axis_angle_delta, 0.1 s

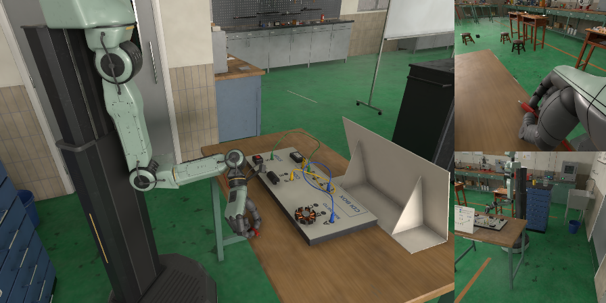R 510 11 -2, 54 -7 -84, -13 -99 0, 5, tips 23 38 128, 24 71 130, 8 52 90, -14 48 80. Base. Camera 758 -650 700, -40 78 -48, 90 43 -5

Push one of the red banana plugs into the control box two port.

position: 0.0 0.0 -0.1; rotation: -0.19 0.97 0.13 0.1; gripper: 0.0; thumb: -0.1 0.3 0.0; index: 0.0 -0.4 0.0; middle: 0.0 0.0 0.1; ring: 0.0 0.0 0.0
base: 0.0 0.0 0.0
